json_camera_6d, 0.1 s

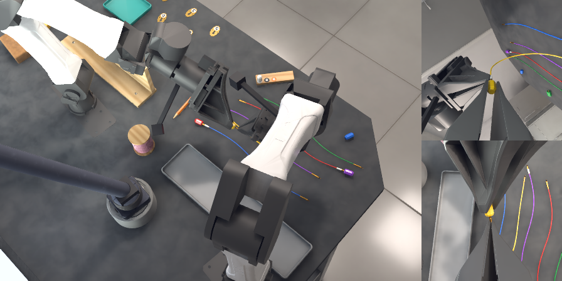R 64 -23 1062, -38 19 90, 47 -80 37, 2. L 34 -35 1072, 85 53 4, 15 -32 93, 11. Camera 1073, -9 -45 -89
{"right": {"position": [0.064, -0.023, 1.062], "rotation": [-0.797, -0.562, -0.220, 0.466, -0.804, 0.369], "gripper": 0.002}, "left": {"position": [0.034, -0.035, 1.072], "rotation": [-0.508, 0.786, 0.353, 0.153, -0.321, 0.935], "gripper": 0.011}}

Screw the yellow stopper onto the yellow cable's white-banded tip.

{"right": {"position": [0.065, -0.023, 1.062], "rotation": [-0.799, -0.562, -0.216, 0.466, -0.804, 0.369], "gripper": 0.000}, "left": {"position": [0.035, -0.035, 1.073], "rotation": [-0.404, 0.566, 0.718, 0.346, -0.632, 0.693], "gripper": 0.009}}
